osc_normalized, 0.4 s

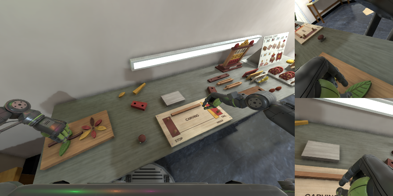R 438 -336 866, -2 38 -93, 100 4 -1, 0, tips 15 38 124, 16 56 126, 6 43 74, -10 40 66, -21 39 60. L 261 431 814, -23 -1 -97, 9 100 -4, 4, tips 15 -33 124, 16 -60 126, 6 -44 75, -10 -40 66, -22 -39 60. Base. Head 0 49. Camera 98 1 1328, 66 0 -75, 0 -100 0

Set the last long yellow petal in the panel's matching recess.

[0.000, 0.000, 0.000, 0.000, 0.000, 0.000, 1.00, 0.000, 0.000, 0.000, 0.000, 0.000, 0.000, 0.000, 0.000, 0.000, 0.000, 0.000, 0.000, 0.000, 0.000, 0.000, 0.100, -0.059, 0.120, 0.000, 0.020, 0.191, 0.52, -0.002, 0.075, 0.003, -0.007, -0.074, 0.002, 0.000, 0.000, 0.000, 0.000, 0.000, 0.000, 0.000, 0.000, 0.000, 0.000, 0.000, 0.000, 0.000, 0.000]
